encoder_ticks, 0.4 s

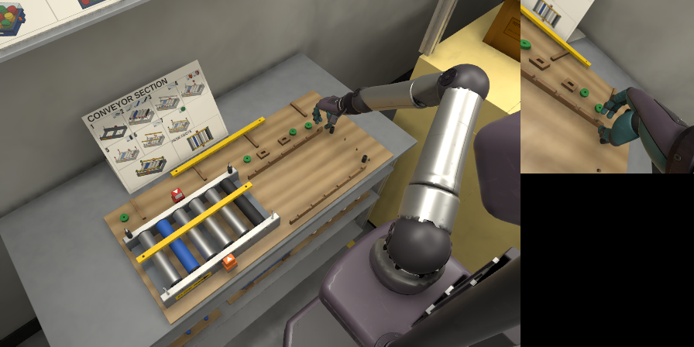R joints 60 71 34 80 9 8 -67, 593 -300 99, 6 -1 -100, 100 6 6, 21, tips 14 29 124, 24 65 126, 6 65 125, -10 40 66, -21 39 60. Torso joints 878. Base. Camera 8 420 1130, 44 -33 -83, -61 -79 -1
2734,2851,2437,2963,2151,2142,1283,21,14,29,124,24,65,126,6,65,125,-10,40,66,-21,39,60,878,0,0,2048

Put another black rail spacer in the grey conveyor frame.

2766,2928,2439,2858,2140,2189,1257,21,15,28,124,24,65,126,6,65,125,-10,40,66,-21,40,59,878,0,0,2048
